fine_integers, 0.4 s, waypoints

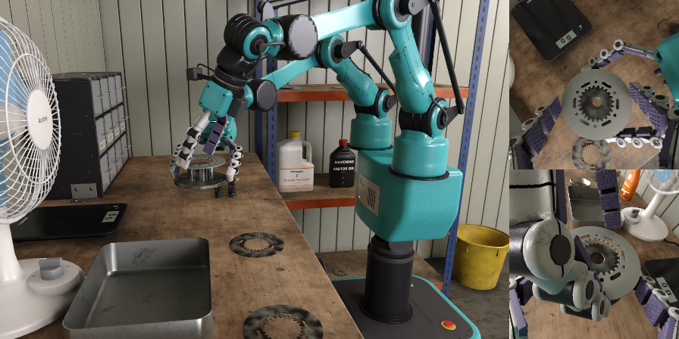R 670 460 110, 28 80 -53, 94 -33 0, 106. L 678 459 149, 39 -21 -89, -45 -89 1, 103. Camera 663 1263 344, -12 -96 -27, -99 13 -1
67000,45970,11039,-19131,-13596,-10580,10605,67753,45937,14939,28664,-6834,6731,10279

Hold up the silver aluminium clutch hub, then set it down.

66990,45916,11137,-19119,-13598,-10594,9397,67638,45972,14240,28667,-6834,6737,9410
